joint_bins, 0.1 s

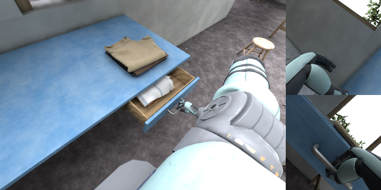R joints 27 80 -120 89 72 99 -36, 225 -516 703, 53 1 -85, 85 1 53, 0, tips 13 36 103, 19 42 105, 4 39 102. L joints 9 27 2 131 21 -59 39, 515 284 988, 71 0 -71, -71 0 -71, 54, tips 13 -6 105, 18 -73 105, 3 -73 105. Torso joints 241. Base. Head -43 49. Camera 113 -55 1356, 38 -45 -81, -68 -73 9

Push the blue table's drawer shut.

136 127 125 128 133 123 131 0 128 128 128 128 128 128 128 128 128 128 128 128 128 128 128 128 171 128 128 128 128 128 128 128 128 128 128 128 128 128 128 128
